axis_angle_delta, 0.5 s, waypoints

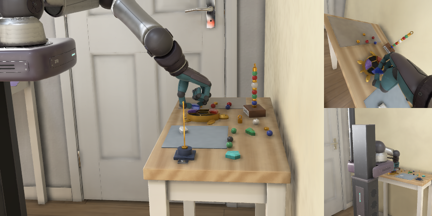R 493 138 36, 0 0 -100, 81 58 0, 8, tips 18 30 106, 18 63 108, 6 44 65, -10 42 57, -22 41 52. Base. Camera 628 -1136 386, -17 95 -26, 98 17 -4

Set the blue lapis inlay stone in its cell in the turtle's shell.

position: -0.3 0.8 -0.8; rotation: 0.01 0.03 -1.00 0.6; gripper: 0.0; thumb: 0.0 0.3 -0.1; index: 0.0 -0.4 -0.2; middle: 0.0 0.0 0.0; ring: 0.0 -0.1 0.0; little: 0.0 0.0 0.0
base: 0.0 -0.1 0.0
